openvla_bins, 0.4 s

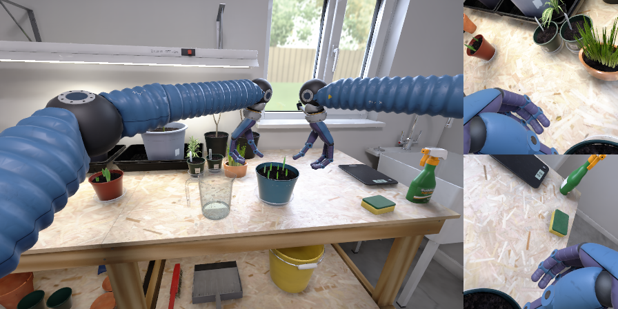R 267 21 712, -39 84 37, 91 41 3, 56, tips 15 5 144, 23 77 142, 6 77 142, -11 77 137. L 75 8 740, 35 89 28, 93 -29 -24, 56, tips 15 -6 144, 23 -77 142, 6 -77 142, -11 -77 137. Camera 444, 2 -93 -36

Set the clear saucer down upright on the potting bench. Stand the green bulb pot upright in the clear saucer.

142 94 104 128 128 128 123 128 128 128 128 128 128 128 128 128 128 128 128 117 92 107 128 128 128 123 128 128 128 128 128 128 128 128 128 128 128 128
